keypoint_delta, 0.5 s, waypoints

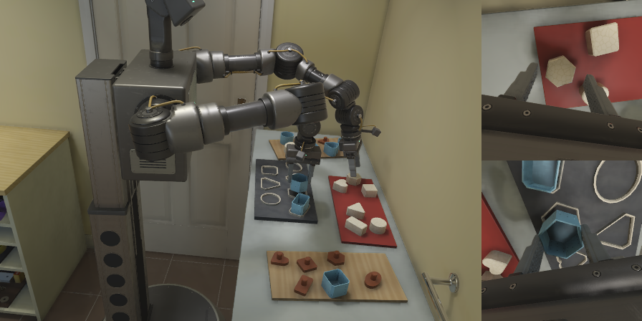R 236 713 1184, 0 100 0, -100 0 5, 54. L 455 720 1286, 25 96 -11, -40 0 -92, 69. Base. Camera 1647, 2 48 88, 100 -5 0

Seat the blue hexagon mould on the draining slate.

R500524499495500501504500500 L501522500500500500500500500 B500500500
